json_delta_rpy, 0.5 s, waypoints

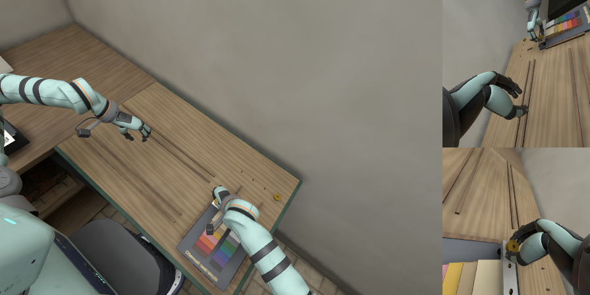R 435 -130 922, -1 -2 -100, 59 81 -2, 18, tips 12 25 104, 20 56 105, 5 55 105. L 402 198 1021, 0 0 -100, -70 71 0, 25, tips 13 -21 104, 20 -58 105, 5 -58 105. Base. Camera 242 -193 1599, 47 24 -85, 61 -79 11

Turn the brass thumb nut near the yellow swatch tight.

{"right": {"position": {"x": -0.2, "y": 1.6, "z": -0.4}, "rotation": {"roll": 0.7, "pitch": -0.4, "yaw": -61.5}, "grip": 0.06, "thumb": {"thumb_x": 0.4, "thumb_y": 1.9, "thumb_z": -0.5}, "index": {"index_x": 0.0, "index_y": -0.5, "index_z": -0.5}, "middle": {"middle_x": 0.0, "middle_y": -0.6, "middle_z": -0.6}}, "left": {"position": {"x": 0.0, "y": -0.1, "z": 0.1}, "thumb": {"thumb_x": -0.1, "thumb_y": -0.1, "thumb_z": 0.0}, "middle": {"middle_x": 0.0, "middle_y": -0.1, "middle_z": 0.0}}, "base": {"forward": 0.0, "left": -0.1, "turn_left": 0.0}}
